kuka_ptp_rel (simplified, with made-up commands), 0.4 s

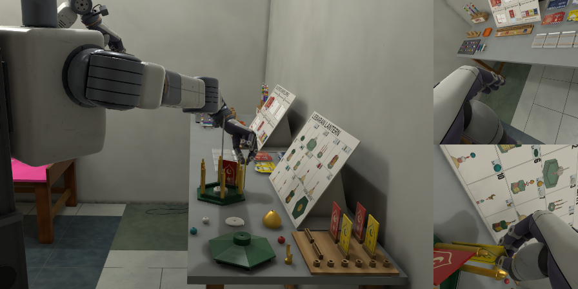R joints 79 -9 -100 27 50 -103 71, 654 -131 117, -43 -41 -81, 69 -73 0, 0, tips 15 41 124, 23 54 125, 6 53 125, -10 43 56, -22 41 51. L joints 64 64 -23 112 70 -104 31, 503 368 404, 0 0 -100, -100 0 0, 96, tips 15 12 123, 21 -106 124, 4 -106 125, -13 -107 122, -28 -104 102. Torso joints 695. Base. Camera -420 -868 528, 75 60 -27, 63 -77 4

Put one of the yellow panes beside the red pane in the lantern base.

R: PTP_REL {A1 0.02, A2 0.54, A3 -0.11, A4 1.79, A5 -0.08, A6 -0.09, A7 0.33}
R: GRIP(0.2)
L: PTP_REL {A1 0.09, A2 -0.06, A3 -0.04, A4 -0.04, A5 -0.02, A6 -0.06, A7 0.00}
